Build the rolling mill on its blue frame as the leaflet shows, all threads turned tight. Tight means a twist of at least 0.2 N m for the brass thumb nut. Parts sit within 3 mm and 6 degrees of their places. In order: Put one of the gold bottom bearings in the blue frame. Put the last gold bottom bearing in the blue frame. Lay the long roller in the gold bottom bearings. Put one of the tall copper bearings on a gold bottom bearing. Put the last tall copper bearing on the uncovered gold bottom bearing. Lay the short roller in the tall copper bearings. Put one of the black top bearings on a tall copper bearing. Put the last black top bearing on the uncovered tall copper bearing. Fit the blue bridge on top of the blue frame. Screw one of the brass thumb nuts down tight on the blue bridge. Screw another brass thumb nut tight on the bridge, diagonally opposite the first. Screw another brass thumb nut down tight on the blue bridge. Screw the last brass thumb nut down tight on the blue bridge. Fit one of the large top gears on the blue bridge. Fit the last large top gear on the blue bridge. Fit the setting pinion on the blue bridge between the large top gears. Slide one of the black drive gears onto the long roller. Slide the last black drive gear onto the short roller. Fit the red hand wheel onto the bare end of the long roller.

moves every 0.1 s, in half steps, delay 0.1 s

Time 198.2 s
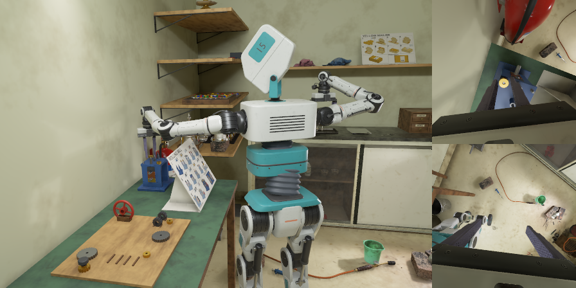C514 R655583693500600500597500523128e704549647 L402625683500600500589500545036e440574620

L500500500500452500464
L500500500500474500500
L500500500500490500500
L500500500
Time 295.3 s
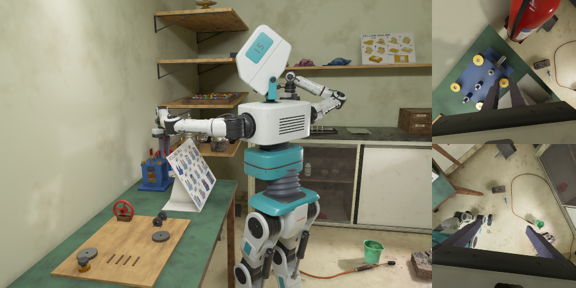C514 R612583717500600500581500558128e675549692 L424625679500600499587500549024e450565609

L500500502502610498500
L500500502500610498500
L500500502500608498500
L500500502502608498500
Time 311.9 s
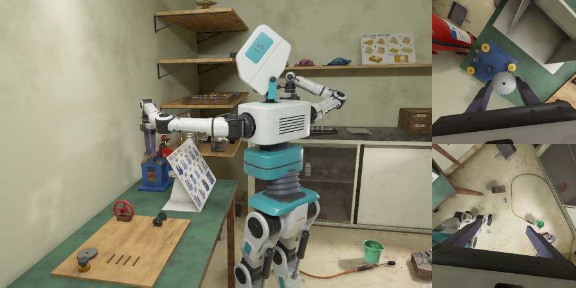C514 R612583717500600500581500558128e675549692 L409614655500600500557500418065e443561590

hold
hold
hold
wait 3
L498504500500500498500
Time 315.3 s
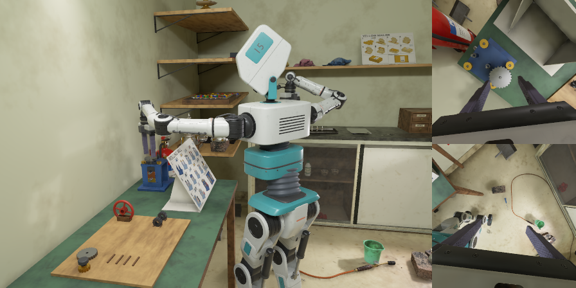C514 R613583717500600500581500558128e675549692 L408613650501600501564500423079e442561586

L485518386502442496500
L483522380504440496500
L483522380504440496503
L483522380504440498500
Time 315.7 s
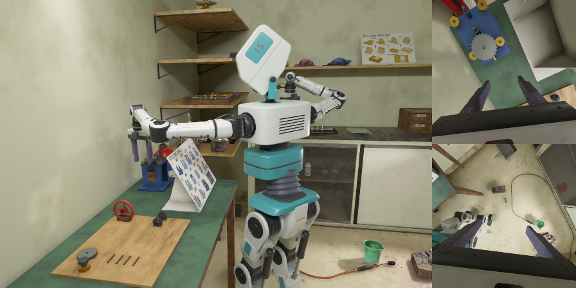C514 R612583717500600500581500558128e675549692 L404617625502600505590500457079e442563563

L483522380504440498500
L481522380504438498500
L481522380504440498500
L481522380502440500500
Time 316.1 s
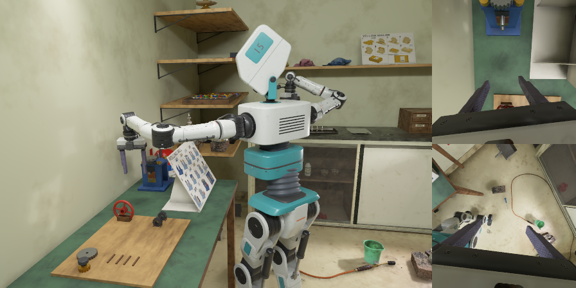C514 R612583717500600500581500558128e675549692 L400623595499600509600500509082e451563534

L481522380502440500500
L481522380504440502500
L481522378504440502500e546490442
L481522378502440502500
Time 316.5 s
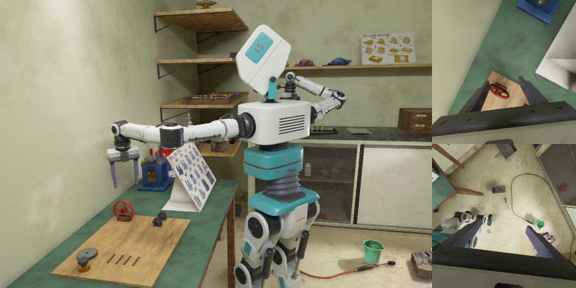C514 R613583717500600500581500558128e675549692 L395628568494599511585499553082e462560520

L481522380502440502503
L481522378502440504500
L479522376502440504500
L479522376500440504500e526498480
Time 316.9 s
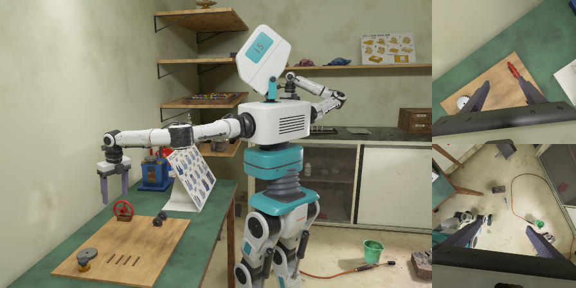C514 R613583717500600500581500558128e675549692 L391633541488599509552499586085e470557512

L481522378500440504500e516504486
L481522376500440504500e510504492
L481522376500440506500e504504496
L481520380498442506500e492504504
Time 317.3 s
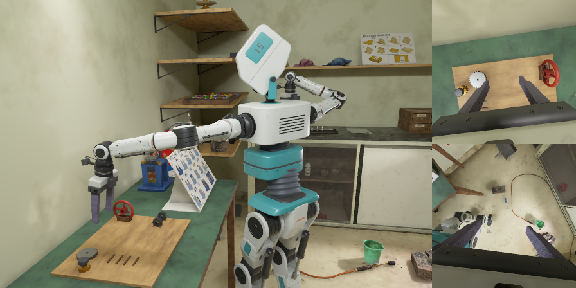C514 R612583717500600500581500558128e675549692 L387637516483598503513499599085e473558510

L483524392498448504500e482510512
L485536420498462502500e478520518
L484544452498476502500e474522520
L488546480e474514520
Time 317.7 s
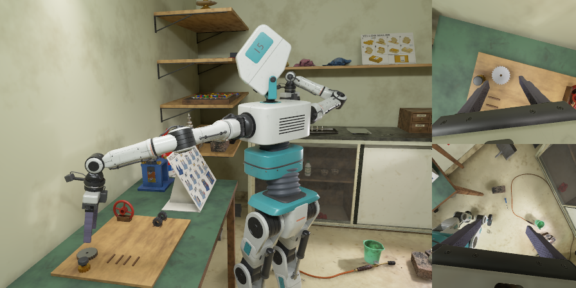C514 R612583717500600500581500558128e675549692 L384645495481598496476499597085e468562514

L490540494e482510518
L494526498
L496512500
hold
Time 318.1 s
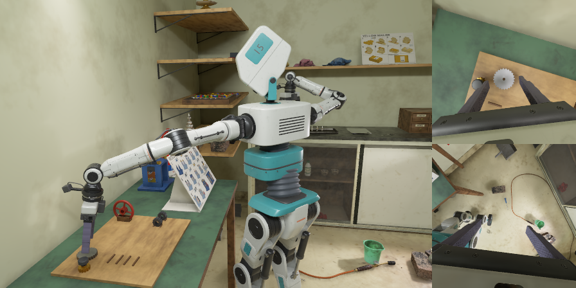C514 R612583717500600500581500558128e675550692 L382651494480598496476500597085e464564517

hold
L500500500
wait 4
L498520498500498502500e492494512
L496540496e484502522
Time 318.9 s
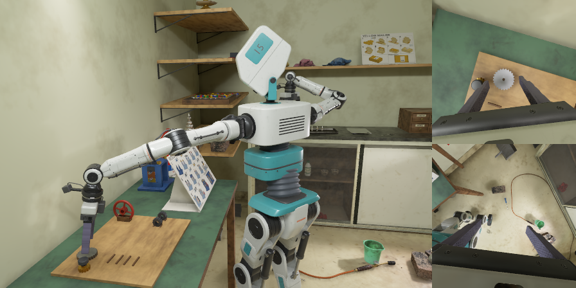C514 R613583717500600500581500558128e675549692 L382652494480598496476500597085e464564518

L494544498
L492534498
L494516498498500500500
hold
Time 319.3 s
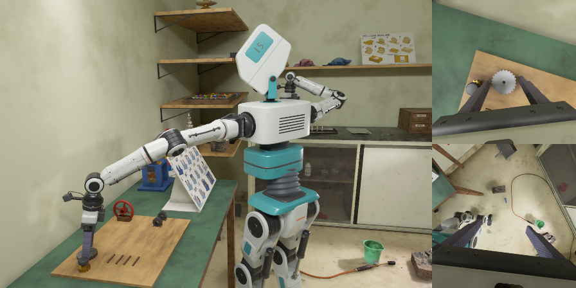C514 R612583717500600500581500558128e675549692 L381660493480598496475499597085e459566523

hold
L500500498500500500460
L500500498500500500460
L500500502500500500460
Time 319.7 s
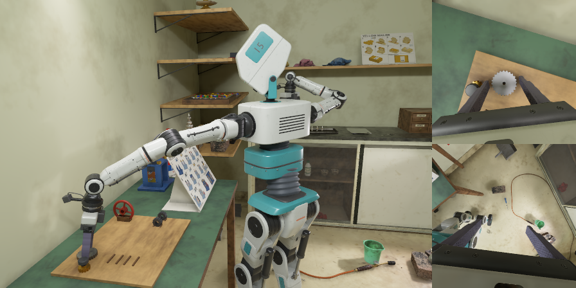C514 R612583717500600500581500558128e675549692 L381660493480598495475500597085e459566524

hold
L500500500500500500460
L500500498500500500490
L500500498500500500490
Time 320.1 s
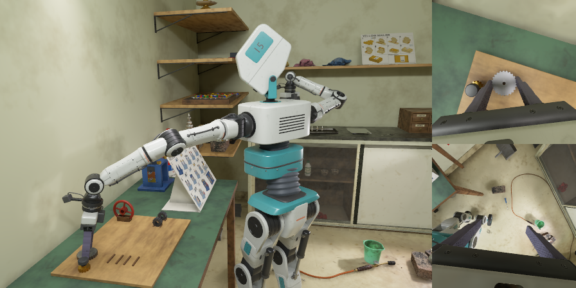C514 R612583717500600500581500558128e675549692 L381660493480598495475500597065e459566524

L500500498500500500490
L500500500
hold
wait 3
L502482502
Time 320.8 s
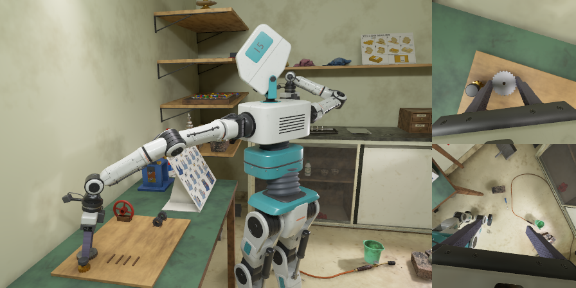C514 R612583717500600500581500558128e675549692 L381660493480598495475500597065e459566523

L504462506500502500500
L506452526500506500500
L508452554500512500500
L509450580502520502500
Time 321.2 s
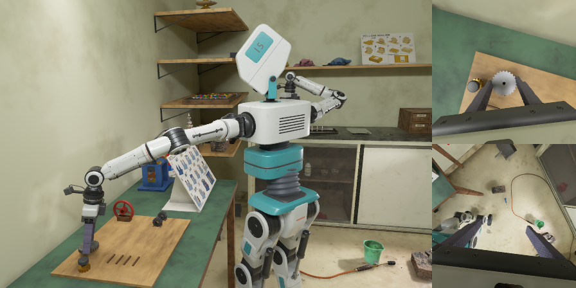C514 R612583717500600500581500558128e675549692 L382652499480598495480501598065e465561516

L513448600502524502500e534476468
L515446610502526500500e528484478
L517448614502526500500
L519450612502526500500
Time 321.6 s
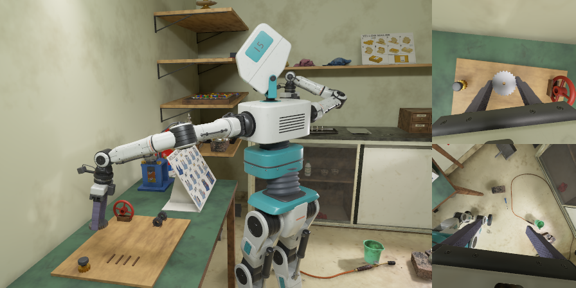C514 R612583717500600500581500558128e675549692 L385640522479598499499501600065e472557511

L519450612502526498500
L519454612502526498500
L519456614502526500500
L519458614500526500500e482510514
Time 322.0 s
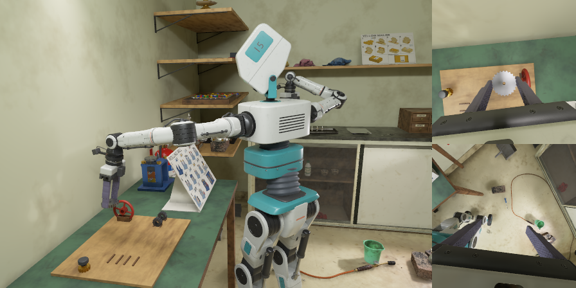C514 R612583717500600500581500558128e675549692 L389630547479598504519500598065e471555512

L519460614500526498500
L517462616502528498500
L519464616502526500500
L519466616500526500500
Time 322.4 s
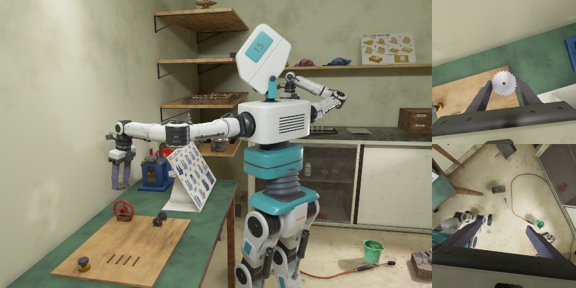C514 R612583717500600500581500558128e675549692 L393623569481598507536500593065e466557516

L519468616500526500500
L519472618502526500500
L519472618502526500500
L519474618502526500500
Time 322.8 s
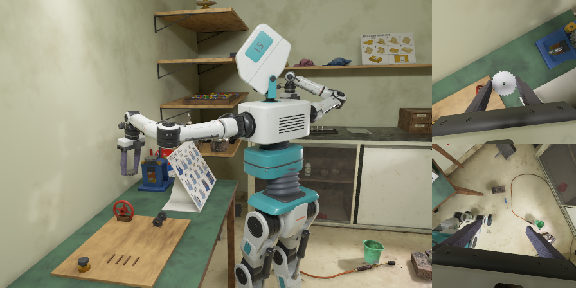C514 R612583717500600500581500558128e675549692 L397616595482598511554500584065e456560527

L519476618500526500500
L521478618500526500500e459508582
L521482618502526500500e465500588
L521484618502526502500e471496590
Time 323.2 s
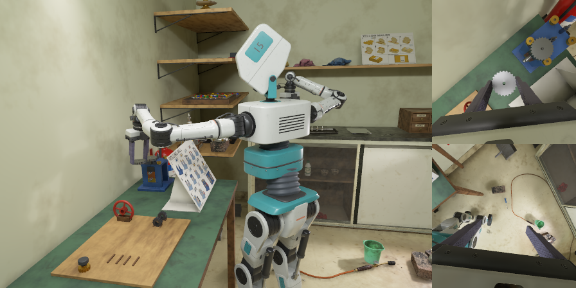C514 R612583717500600500581500558128e675549692 L402611625486598514572500570065e444563550

L523488618500526502500
L523492618500526500500
L523494618502526500500
L523496618502526502500
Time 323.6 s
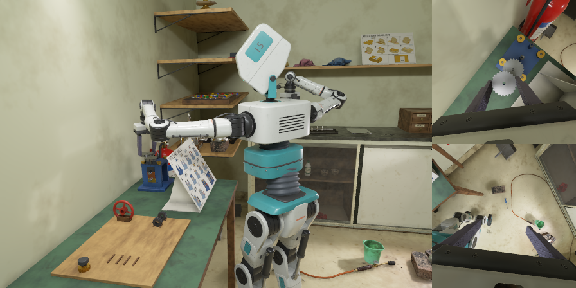C514 R612583717500600500581500558128e675549692 L407610648489598516583500556065e441563566

L523496618502526502500
L523498614502524500500
L521498606500522500500
L515506576500516502500
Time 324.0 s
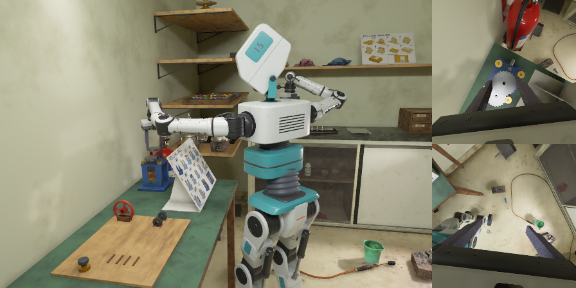C514 R612583717500600500581500558128e675549692 L412610676493598518593500537065e444561596

L508518540502508502500
L500520512
L498514500
L500506498
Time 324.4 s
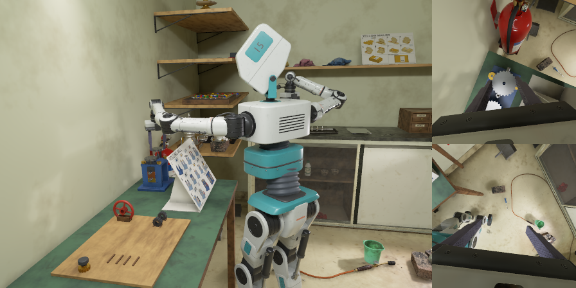C514 R612583717500600500581500558128e675549692 L413614682493598519594500534065e446563601

hold
hold
L500498500500502500500
hold
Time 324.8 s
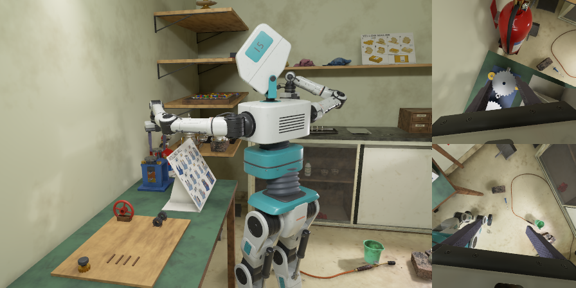C514 R612583717500600500581500558128e675549692 L413614682493598519594500533065e446563600

L502498500500500500500
hold
hold
hold
L498504500
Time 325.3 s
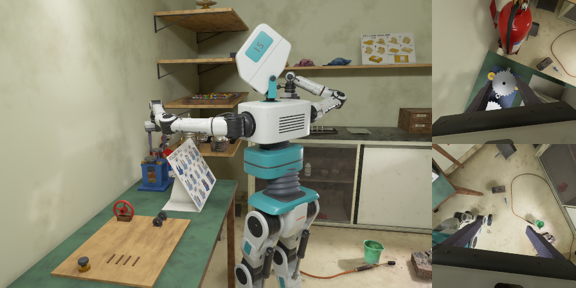C514 R612583717500600500581500558128e675549692 L413614682493598519594500533065e446563600

L498510498502500500500
L498512498
L500510500
L502510502
